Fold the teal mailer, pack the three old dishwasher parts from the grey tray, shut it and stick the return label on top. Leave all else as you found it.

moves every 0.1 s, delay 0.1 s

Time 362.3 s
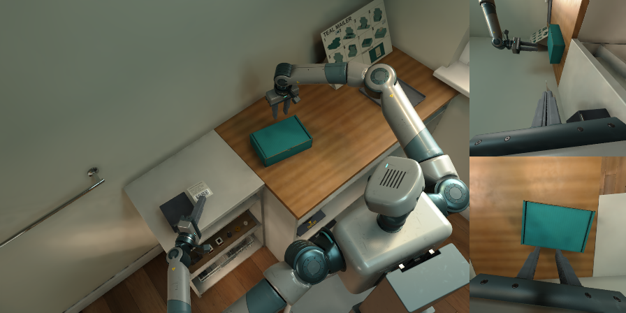C556 R523822515496599510408501460040e605742480 L442827423527513595510598484000e438789281

L525500529e471465543
L527499531500502500500e472467547
L528499532
L530499537500502501500
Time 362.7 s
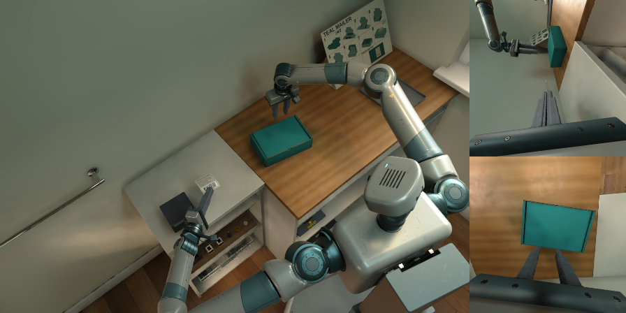C556 R523822515496599510408501460040e605742480 L450827433530514595510598483000e430778295

Re497503500 L534499542500502501500e476476565
L539500547500503501500
L546500555500503500500
Re497504500 L552500562500503500500e486502583
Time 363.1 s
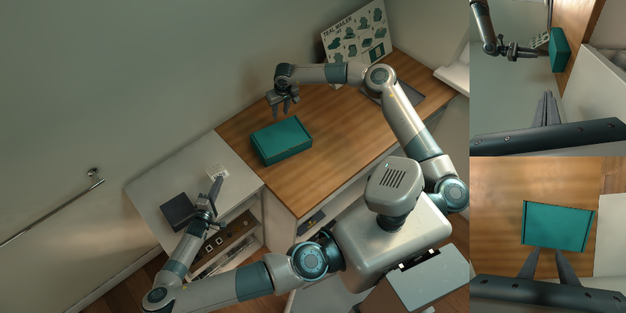C556 R523822515496599510408501460040e605742480 L461827446532514594508598483000e423771316

L560500565499503500500e492514583
L566500562
L573500555500502500500
L578500549
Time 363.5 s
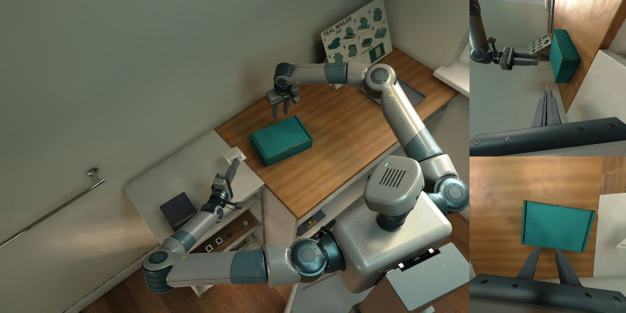C556 R523822515496599510408501460040e605742480 L480827467536514592508598482000e422775344

L580501545
L581502543
L581502542
R502501499 L580503541
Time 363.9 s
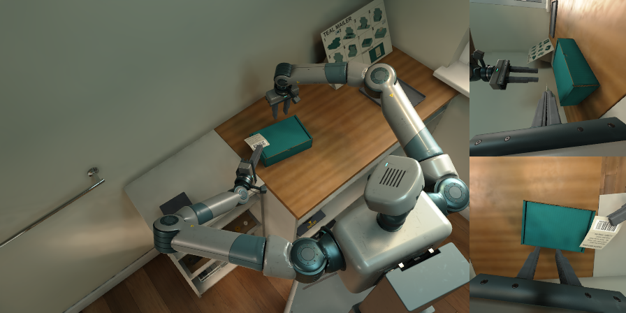C556 R523822515496599510408501460040e605742480 L506828482537513592508598483000e429775375

R502512498 L572508536
R501526498 L561514530
R501541497 L540522519
R501549497500499501500 L522526509
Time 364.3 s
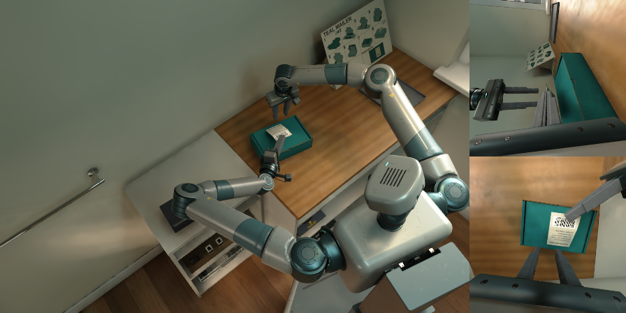C556 R523827515496599510408501460040e604745481 L528831493536514592508598482000e441779398

R501545497 L508520502
R501537497 L503511500
R501526498
R501519499
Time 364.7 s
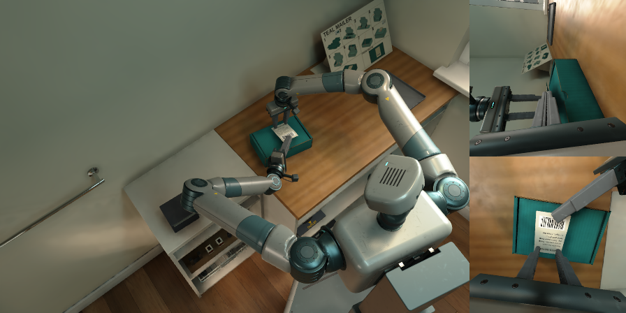C556 R523840515496599509409500459040e604751482 L531837495536514592508598483000e443783400

R501512499 L501500499
hold
hold
hold
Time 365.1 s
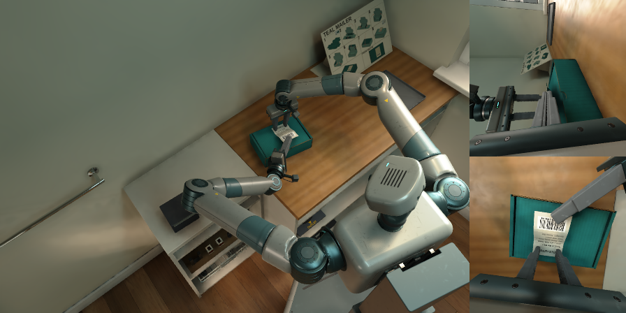C556 R523843515495599510409500459040e604753482 L532838495536514592508598482000e443783400

L501498499500500500513
hold
L501498499
hold
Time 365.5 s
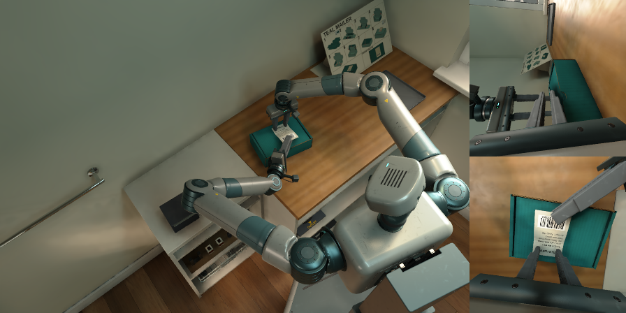C556 R523843515496599510409500459040e604754482 L532837495536514592508598482013e443783400

L500499498
L497498491
L492496481
L484493472
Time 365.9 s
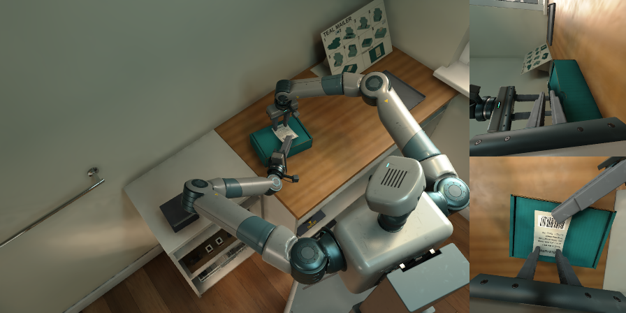C556 R523843515496599510409500459040e604754482 L531837493536514592508598482013e442783398

R501508499 L476489468
R501503499 L467484468
R502497499 L459480471
R503489496e501492499 L454477473
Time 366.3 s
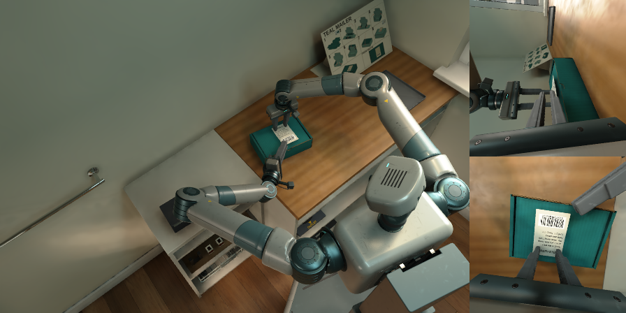C556 R523843515496599510409500459040e604753482 L522834483536514592508598482013e433779385

R505482492e503487499 L453476473e476478439
R508482485e508483499 L460478476e481482444
R511489479 L468482480e485491452
R511502480 L481489488e491497469
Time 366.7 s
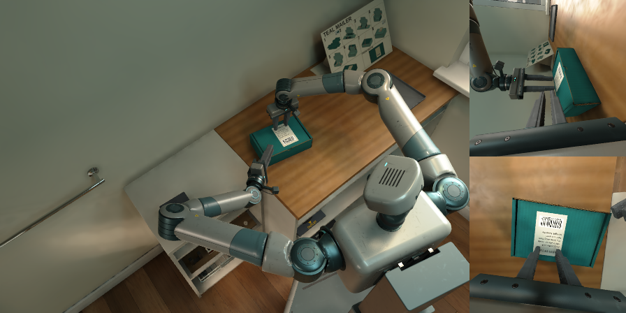C556 R524839512496599510409500459040e607748482 L507827475536514592508598482013e426773367

R509511486 Le496502484
R505517492
R503518496 L500499500
R502514498
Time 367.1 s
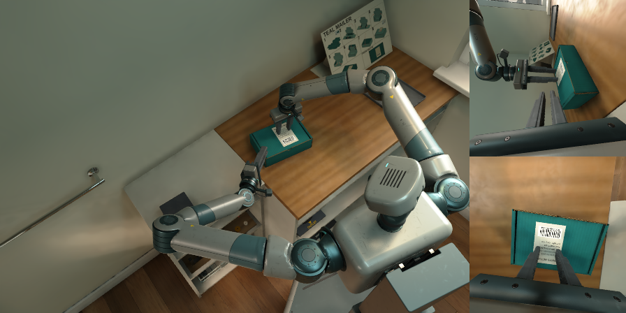C556 R526842507495599510409500459040e608749483 L504825474536514592508598482013e424773362

R502509498
R502510498
hold
hold
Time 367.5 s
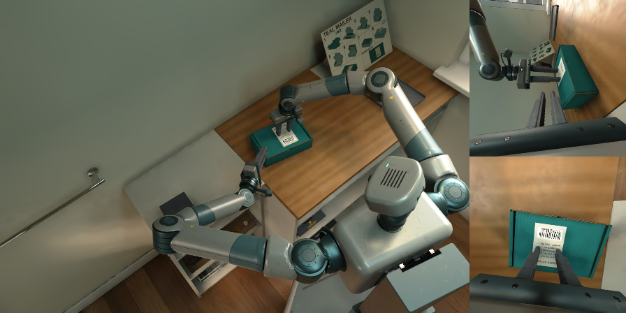C556 R526843507495599510409500459041e608749483 L504825473536514592508598482013e424773362

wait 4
L500500501
hold
hold
L501499500
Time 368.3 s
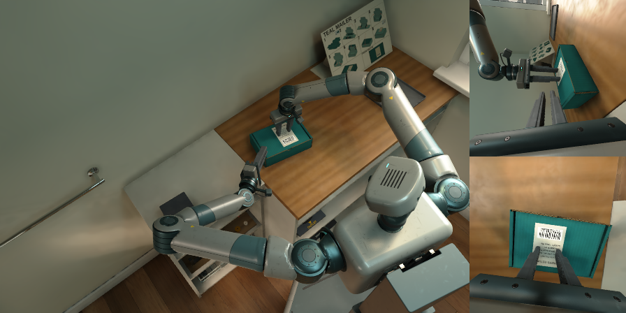C556 R526843507495599510409500459041e608749483 L503825473536514592508598482013e424773362

hold
R502509498 L500498499500500500540
R502503498 L491494493500500500540
R502496498 L481489485500500500540
R504491494 L474486479500500500527
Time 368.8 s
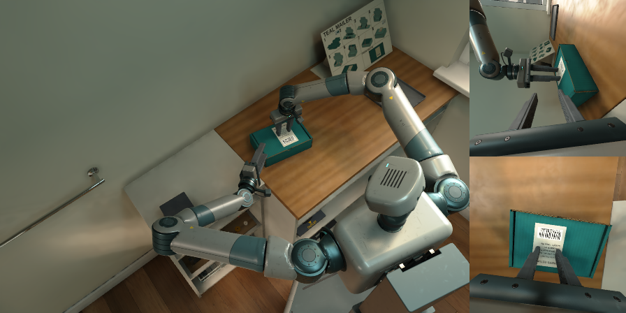C556 R526843507496599510409500459041e608749483 L501824472536514592508598482053e423773358

R506487489 L473485478
R510487482 L481488483
R512493477
R512502479
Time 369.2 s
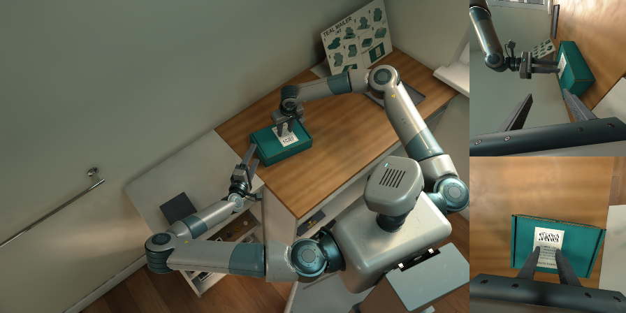C556 R528840502495599510409500459040e611745483 L493820466536514592508598482080e422771346

R509508484
R506513490
R503514494 L501499499
R502512498
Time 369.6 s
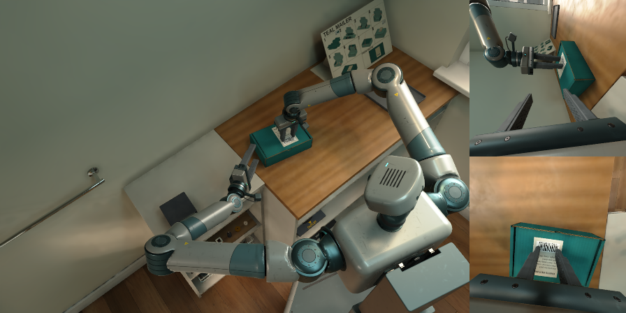C556 R530844498495599510409500459041e612746483 L493820466536514592508598482080e422771345

R501509499
hold
R501508499
R502497499
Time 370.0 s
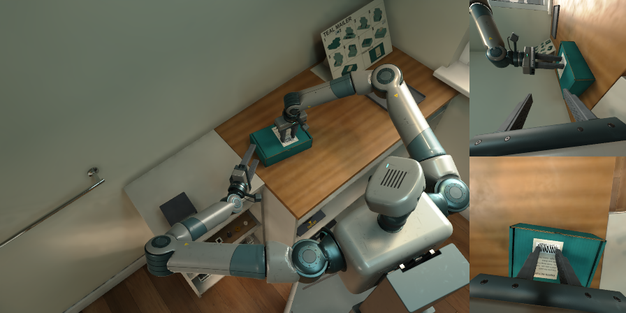C556 R530844498495599510409500459041e612746483 L493820466536514592508598482080e422771345

R503484500
R512468502
R524453505
R540453509
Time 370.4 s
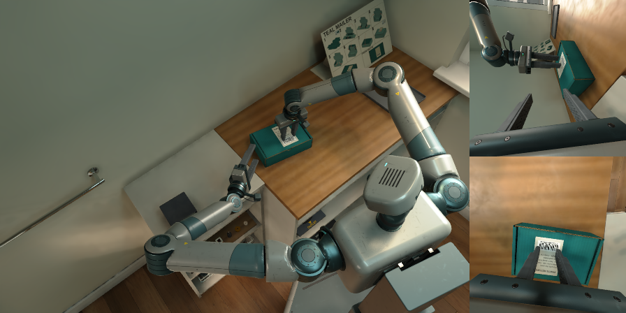C556 R533836499496599510409500459040e616741483 L493820466536514592508598482080e422771345

R550459513e548476501
R556466515e552480501
R557470515e552483499
R549475513
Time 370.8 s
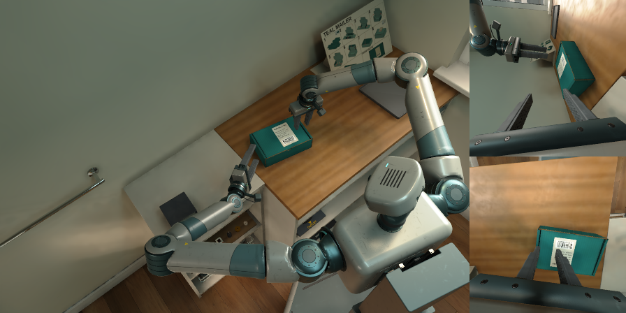C556 R549824504495599510409500459040e634734483 L493820466536514592508598482080e422771345

R539480510
R525487505
R514493502
hold
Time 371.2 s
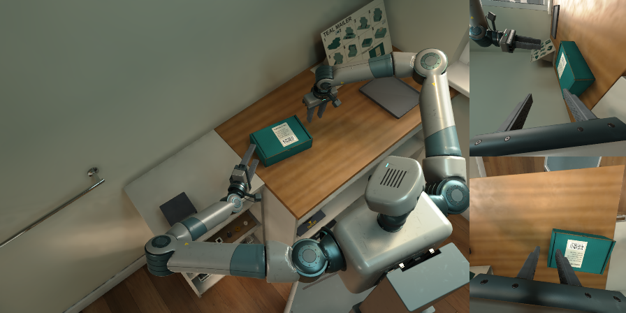C556 R559819506495599510409500459040e643731482 L493820466536514592508598482080e422772345

hold
hold
hold
hold
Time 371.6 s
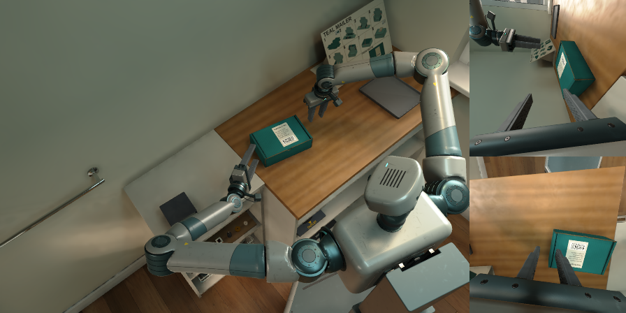C556 R559819506495599510409500459040e644731482 L493820466536514592508598482080e422772345

hold
L502498499
hold
hold
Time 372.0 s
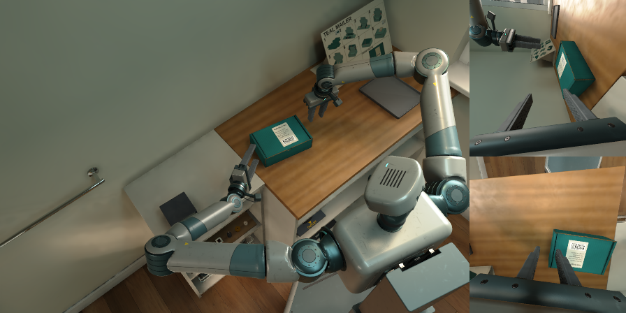C556 R559819506496599510409500459040e644731482 L493820466536514592508598482080e422771345

hold
L501499499
done
